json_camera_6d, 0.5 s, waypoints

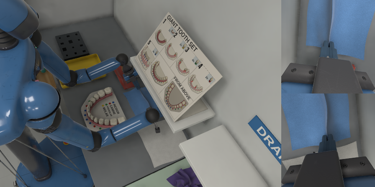R 73 125 1401, 6 6 100, 87 -49 -3, 3. L -17 -43 1508, 41 70 59, -87 49 3, 3. Base. Camera 1252, 10 -57 -81
{"right": {"position": [0.073, 0.125, 1.401], "rotation": [-0.486, -0.870, 0.080, 0.872, -0.489, -0.028], "gripper": 0.003}, "left": {"position": [-0.017, -0.043, 1.508], "rotation": [0.263, 0.524, -0.810, -0.874, 0.486, 0.031], "gripper": 0.003}, "base": [0.000, 0.000, 0.000]}

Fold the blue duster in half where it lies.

{"right": {"position": [0.086, 0.101, 1.374], "rotation": [-0.597, -0.796, 0.099, 0.744, -0.595, -0.304], "gripper": 0.005}, "left": {"position": [-0.004, -0.067, 1.481], "rotation": [0.152, 0.594, -0.790, -0.745, 0.594, 0.303], "gripper": 0.005}, "base": [0.000, 0.000, 0.000]}
